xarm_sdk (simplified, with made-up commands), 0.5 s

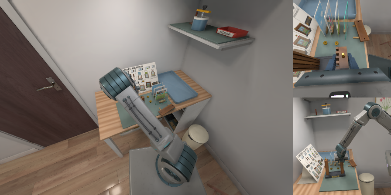R 571 104 145, 24 -60 -76, -93 -37 0, 36. Camera 2 139 811, 66 -9 -74, -14 -99 0
arm.set_servo_cartesian([571.2, 104.0, 145.4, 179.9, -40.2, -68.1])
arm.set_gripper_position(279)

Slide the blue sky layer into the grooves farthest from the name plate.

arm.set_servo_cartesian([571.4, 104.4, 161.1, 179.8, -40.2, -68.1])
arm.set_gripper_position(331)
